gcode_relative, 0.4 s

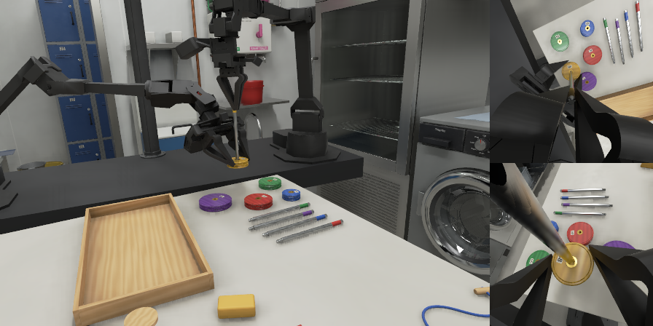R 314 145 81, 63 31 -71, 46 -89 3, 47. L 310 144 204, 3 0 -100, 85 -52 2, 7. Camera 1004 -85 294, -90 32 -29, 35 94 -5

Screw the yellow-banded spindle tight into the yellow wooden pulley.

T1 G91 G1 X2.0 Y-0.8 Z0.1 A0.1 B0.0 C-0.2 S41.7
T2 G91 G1 X1.5 Y-1.0 Z-0.3 A1.6 B0.1 C-51.4 S2.3
